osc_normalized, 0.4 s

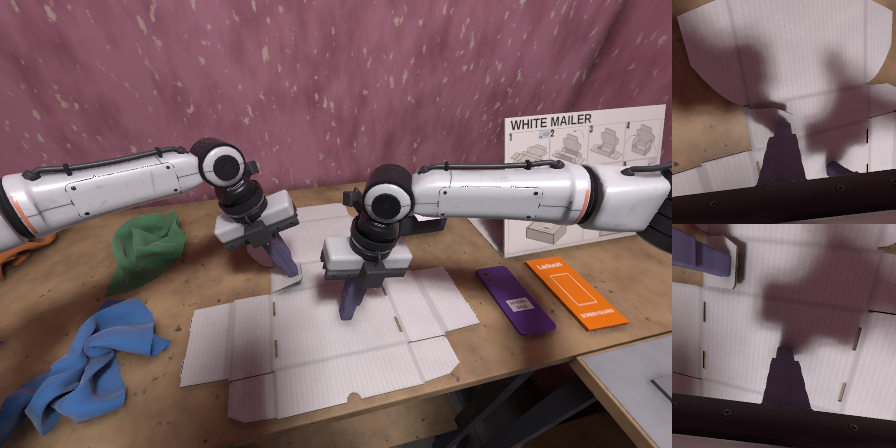R 439 -59 15, -2 19 -98, 10 -98 -19, 0. L 534 41 36, 3 -30 -95, 11 -95 30, 0. Base. Head -6 40. Camera 153 -9 471, 76 -8 -65, -11 -99 0

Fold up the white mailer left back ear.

[0.000, 0.000, 0.000, 0.000, 0.000, 0.000, 0.99, -0.030, 0.281, 0.205, 0.249, 0.025, 0.001, 1.00, 0.000, 0.000, 0.000, 0.000, 0.000]
